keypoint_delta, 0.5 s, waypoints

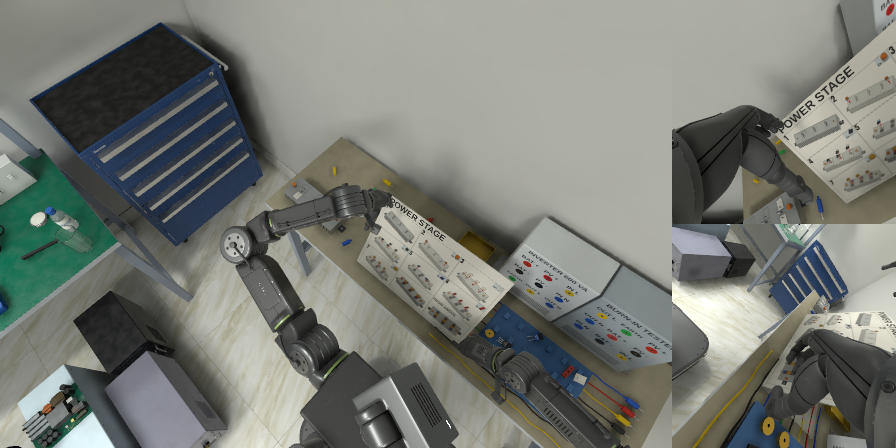R 293 1099 164, 7 99 9, -79 0 62, 24, tips 13 15 91, 13 65 92, 6 36 62, -8 34 55, -18 33 50. L 59 899 501, 0 100 0, -69 0 -73, 81, tips 13 10 103, 18 -89 104, 3 -90 105, -11 -90 102, -24 -88 86. Base. Camera 1211, -6 88 47, 100 7 0

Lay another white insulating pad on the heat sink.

R600526472478500461523500501t500499500i500501500m500500500r500500500l500500500 L500500499 B500500500
